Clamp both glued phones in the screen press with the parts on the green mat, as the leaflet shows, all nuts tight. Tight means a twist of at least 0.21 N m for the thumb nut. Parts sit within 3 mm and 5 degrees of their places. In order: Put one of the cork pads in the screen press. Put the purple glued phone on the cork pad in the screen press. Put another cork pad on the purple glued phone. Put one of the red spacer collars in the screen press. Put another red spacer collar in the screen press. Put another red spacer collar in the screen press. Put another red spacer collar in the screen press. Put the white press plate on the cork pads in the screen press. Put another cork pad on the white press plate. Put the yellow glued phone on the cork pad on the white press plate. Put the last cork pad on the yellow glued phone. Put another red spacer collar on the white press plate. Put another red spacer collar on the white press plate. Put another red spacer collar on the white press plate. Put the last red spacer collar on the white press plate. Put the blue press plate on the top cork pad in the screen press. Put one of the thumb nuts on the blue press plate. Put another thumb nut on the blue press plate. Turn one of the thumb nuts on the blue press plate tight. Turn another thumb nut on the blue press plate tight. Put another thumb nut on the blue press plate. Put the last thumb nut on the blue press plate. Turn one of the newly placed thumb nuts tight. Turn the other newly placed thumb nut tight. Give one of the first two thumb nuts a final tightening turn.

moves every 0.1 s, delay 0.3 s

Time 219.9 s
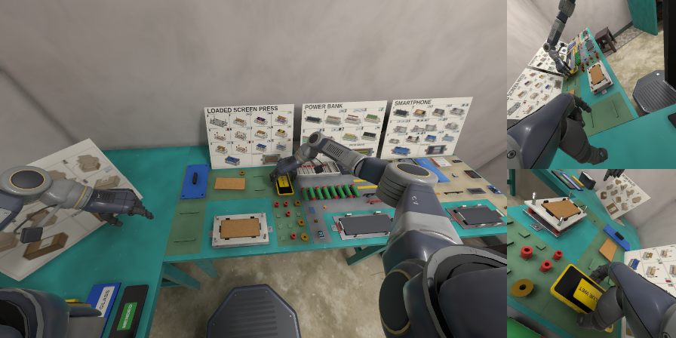C549 R538656366500600500401500489065t516509625i523589627m506588625r490541557l478541551e593581306 L412624305500600501403501475051t515498624i515408626m506456574r490460566l479461559e377572225

R483485477500518500500e520485488
R481485476500519501500e517481490
R480485476500519501500e511472496
R480487476500519500500e504464502
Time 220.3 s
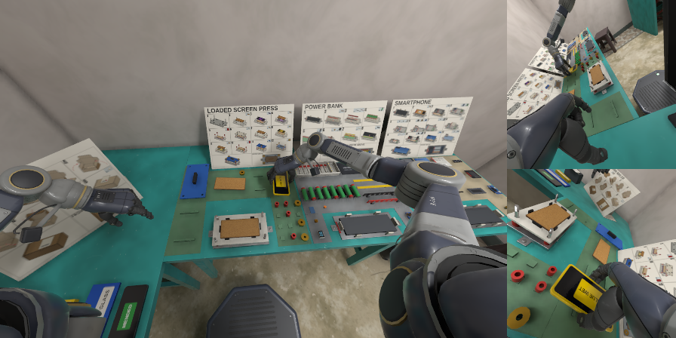C549 R534650361500600500400500505065t515509624i523589626m506588625r490542556l478542551e601576302 L412624305500600500403501475051t515498624i515408626m506456574r490460566l479461559e377572225

R481490477500519500500
R485493481500515501500
R489497486499511501500
R491498488499509500500e475464514
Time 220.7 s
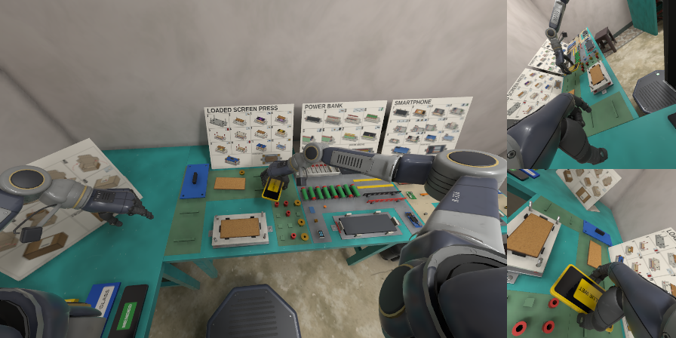C549 R525644351501600500406500534065t515509624i523589626m506588625r490542556l478542551e607563300 L412623305500600501403501474051t515498624i515408626m506456574r490460566l479461559e377572225

R492498489500509500500e470461514
R491498487500509500500e481480508
R490499485499509501500e499507502
R490499486499510501500e512526498
